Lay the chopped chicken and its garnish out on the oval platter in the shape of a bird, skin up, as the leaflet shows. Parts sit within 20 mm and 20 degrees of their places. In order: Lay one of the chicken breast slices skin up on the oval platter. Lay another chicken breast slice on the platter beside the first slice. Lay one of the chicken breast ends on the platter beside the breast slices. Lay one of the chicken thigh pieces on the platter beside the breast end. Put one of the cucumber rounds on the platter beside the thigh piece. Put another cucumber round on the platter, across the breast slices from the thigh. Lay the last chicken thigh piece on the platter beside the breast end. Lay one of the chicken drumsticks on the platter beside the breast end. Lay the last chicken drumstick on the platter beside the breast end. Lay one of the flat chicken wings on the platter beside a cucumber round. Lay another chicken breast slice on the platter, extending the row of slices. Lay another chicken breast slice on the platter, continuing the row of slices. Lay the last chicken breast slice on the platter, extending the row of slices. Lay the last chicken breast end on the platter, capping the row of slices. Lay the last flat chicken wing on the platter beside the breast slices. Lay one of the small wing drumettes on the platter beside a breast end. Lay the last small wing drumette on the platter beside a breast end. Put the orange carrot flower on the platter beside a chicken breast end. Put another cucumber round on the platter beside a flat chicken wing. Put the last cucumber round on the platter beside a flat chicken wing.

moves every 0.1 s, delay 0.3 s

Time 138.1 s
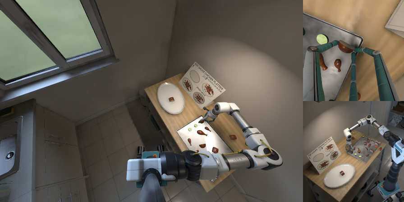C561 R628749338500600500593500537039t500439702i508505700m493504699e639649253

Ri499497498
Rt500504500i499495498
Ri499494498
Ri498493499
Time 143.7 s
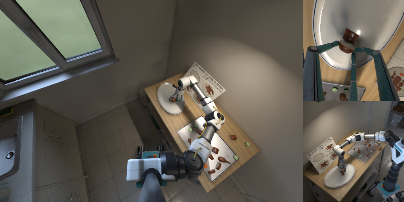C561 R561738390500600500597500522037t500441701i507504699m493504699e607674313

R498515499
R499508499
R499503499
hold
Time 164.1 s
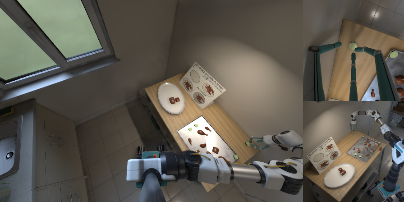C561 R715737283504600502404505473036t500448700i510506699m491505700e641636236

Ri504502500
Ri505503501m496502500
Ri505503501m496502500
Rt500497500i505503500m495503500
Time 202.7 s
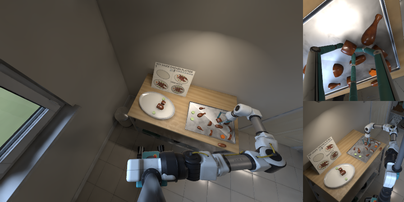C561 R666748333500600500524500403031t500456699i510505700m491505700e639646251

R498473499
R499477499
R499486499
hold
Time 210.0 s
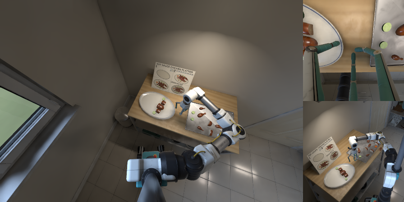C561 R569733352500600500562500422040t500442699i510505700m491505699e629667287

R566498491500510499500
R566499491500511499500
R565500491501511500500
R560505491501511500500
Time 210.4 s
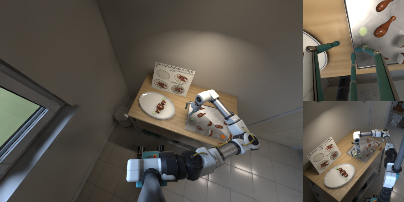C561 R592733350500600500552500415040t500442699i510505700m491505699e635660272

R551509492500510500500
R535512494500507499500
R519513497
R507509498
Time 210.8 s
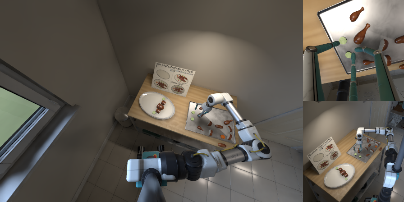C561 R613734347499600500541500409040t500442699i510505700m491505699e638654262

hold
hold
R499499499
hold
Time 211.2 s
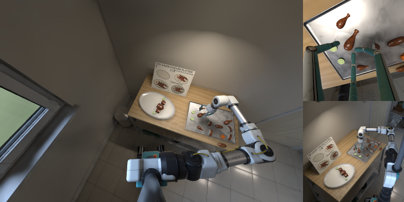C561 R623738346500600500535500406040t500442699i510505700m491505699e638652259

R499499499
R499503499
R498510499
R498517498
R498521498
R498521498
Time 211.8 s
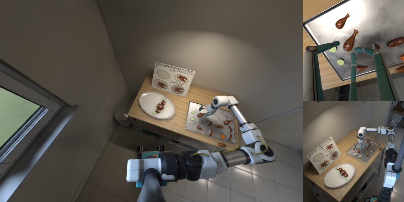C561 R623739346500600500535500406040t500442699i510505700m491505699e638652259

R499517499
R499512499
hold
hold
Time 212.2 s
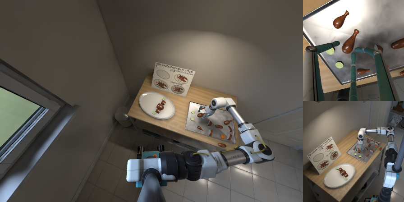C561 R623746346500600500535500406040t500442699i510505700m491505699e638654260

hold
hold
Rt500509500i502501500m498501500
hold
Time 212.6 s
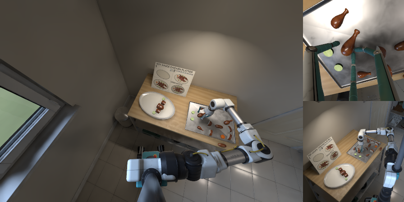C561 R623749346500600500535500406040t500442699i510505700m491505699e638655260

Rt500509500i501501500m498501500
Rt500508500
Rt500507500
Rt500507500
Rt500507500
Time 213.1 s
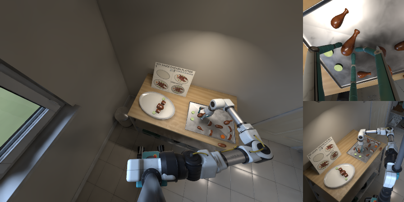C561 R623749346500600500535500406036t500452699i511506700m489506700e638655260

Rt500507500
Rm501498500
Rm502496499
Ri501499499m502494498
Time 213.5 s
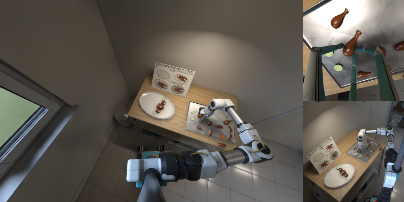C561 R623749346500600500535500406033t500459700i511507700m488508700e638655260

Ri501498499m503492498
hold
hold
R499493499
R499486499
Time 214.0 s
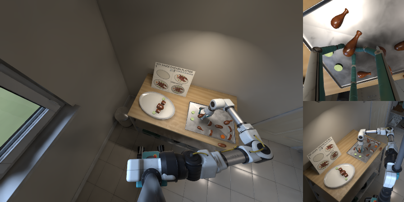C561 R623749346500600500535500406032t500460700i512507699m488508700e638655260

R499477499
R499473499
R499478499
hold
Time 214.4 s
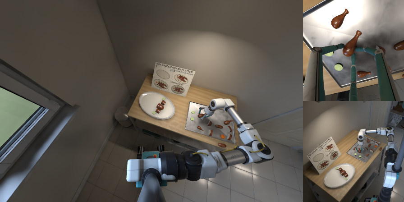C561 R623747346500600500535500406032t500459700i512506699m488507700e638654260

R498494499
hold
hold
hold
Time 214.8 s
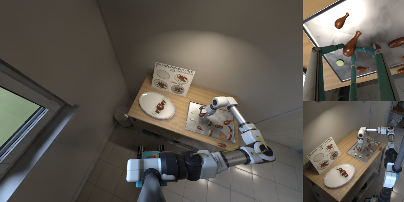C561 R623741346500600500535500406032t500459700i512506699m488507700e638653259

R494489500500503500500
R488479500500506500500
R472475501500509500500
R456477502500510500500
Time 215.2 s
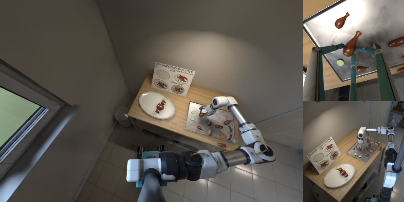C561 R623740346500600500535500406032t500459700i512506699m488507700e638653259

R442485503500511500500
R436491504500512500500
R432496504500512500500e493516528
R432497504500512500500e491518531
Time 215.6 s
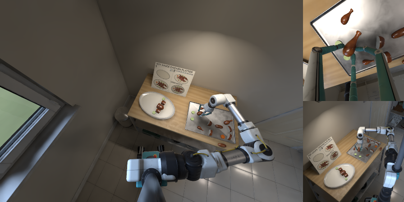C561 R613733347500600500526500403032t500459700i512506699m488507700e638653261

R431498504500512500500e488517536
R431498504500512501500
R431498504500512501500
R432498503500512501500
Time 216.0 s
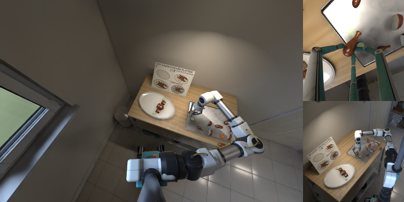C561 R591732348500600500512500401032t500459700i512506699m488507700e636659270

R432499503500512500500
R432499503500512500500
R431499504500512500500
R431498504500512500500
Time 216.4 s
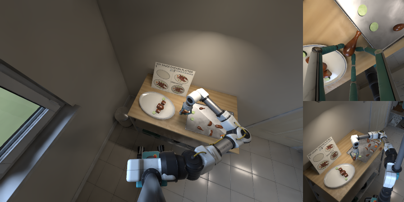C561 R571732349500600500500500400032t500459700i512506699m488507700e630665283

R431499504500512500500
R433501503500512500500
R439506503500512500500
R449510502500511500500
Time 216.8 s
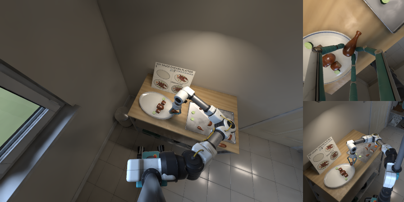C561 R546732351500600500484500401032t500459700i512506699m488507700e619673299

R464517501500509501500
R478522500
R489526500501503501500
R496527499
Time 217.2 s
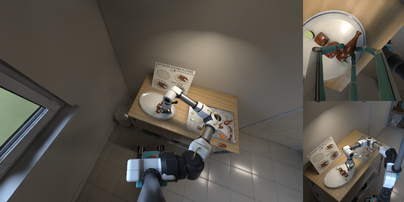C561 R527735352500600500471500404032t500459700i512506699m488507700e606679313

R498525499
R499520499
R499513499
hold
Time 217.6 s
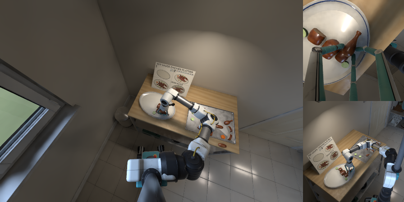C561 R523743352499600500467500406032t500459700i512506699m488507700e602683314

R500501499500500499500
hold
hold
R499499499
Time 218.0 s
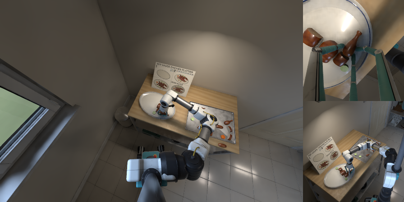C561 R523748352499600500467500405032t500459700i512506699m488507700e602685313

Rt500491501i499502501m501500500
Ri498502501m502499499
Rt500491500
Rt500493500i500499500m501500500
Rt500494499m499500500
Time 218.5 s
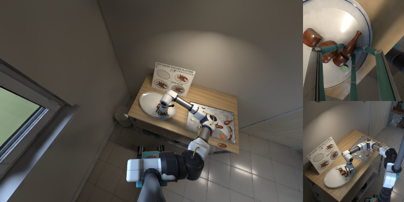C561 R523748352500600500467500405033t500458700i512506699m488507700e602685313

Rt500495499
hold
Rt500499500
hold
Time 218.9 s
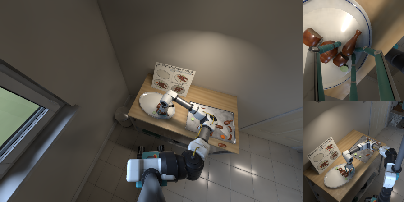C561 R523748352500600500467500405040t500446701i511507700m489506699e602685313

hold
R499487498t500501500
R500475497
R509463495500498500500
R521459492500496500500
R540467490500494500500
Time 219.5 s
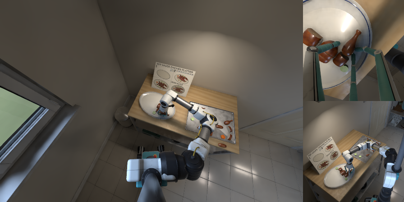C561 R523748352500600500467500405042t500443700i511506700m489506699e602685313

R554477488500493500500
R563489487499493500500
R566495487500492500500
R566498488500492500500
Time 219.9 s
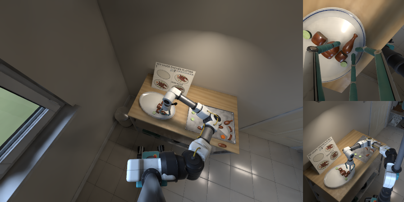C561 R530735351500600501471500404041t500444700i511506700m488506699e608679311

R567498488500492499500
R567498489500492499500
R567498489500492499500
R566499488500492500500
